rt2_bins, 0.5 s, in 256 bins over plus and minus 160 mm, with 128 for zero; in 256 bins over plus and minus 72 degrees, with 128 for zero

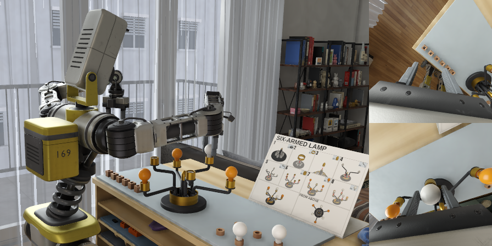R 549 -90 208, -2 1 -100, -22 -98 0, 54. L 391 349 267, 0 1 -100, 43 -90 0, 60. Base. Camera -585 -1176 613, 66 72 -18, 74 -67 3

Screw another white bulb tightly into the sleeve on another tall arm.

0 128 127 152 128 128 128 131 128 128 128 128 128 128 116 128 128 128
